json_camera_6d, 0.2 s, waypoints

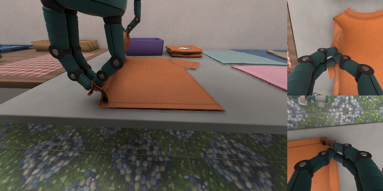R -85 -30 163, -21 80 56, -98 -21 -7, 0, tips 0 -8 145, 12 4 147, -12 3 146. L -66 -235 344, -20 80 57, 98 19 7, 0, tips 0 6 146, 12 -5 147, -12 -5 147. Base. Head 11 34. Camera 117, 0 -83 -56
{"right": {"position": [-0.085, -0.030, 0.163], "rotation": [-0.060, 0.563, -0.824, -0.976, -0.205, -0.069], "gripper": 0.000, "thumb": [0.000, -0.008, 0.145], "index": [0.012, 0.004, 0.147], "middle": [-0.012, 0.003, 0.146]}, "left": {"position": [-0.066, -0.235, 0.344], "rotation": [0.049, -0.568, 0.822, 0.979, 0.189, 0.072], "gripper": 0.000, "thumb": [0.000, 0.006, 0.146], "index": [0.012, -0.005, 0.147], "middle": [-0.012, -0.005, 0.147]}, "base": [0.000, 0.000, 0.000], "head": [0.200, 0.600]}

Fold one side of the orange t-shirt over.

{"right": {"position": [-0.075, -0.028, 0.164], "rotation": [-0.061, 0.560, -0.826, -0.949, -0.290, -0.126], "gripper": 0.000, "thumb": [0.000, 0.021, 0.128], "index": [0.012, -0.019, 0.133], "middle": [-0.012, -0.018, 0.134]}, "left": {"position": [-0.026, -0.226, 0.349], "rotation": [0.058, -0.569, 0.820, 0.960, 0.258, 0.111], "gripper": 0.000, "thumb": [0.000, -0.024, 0.126], "index": [0.012, 0.019, 0.134], "middle": [-0.012, 0.018, 0.134]}, "base": [0.000, -0.001, 0.000], "head": [0.182, 0.599]}
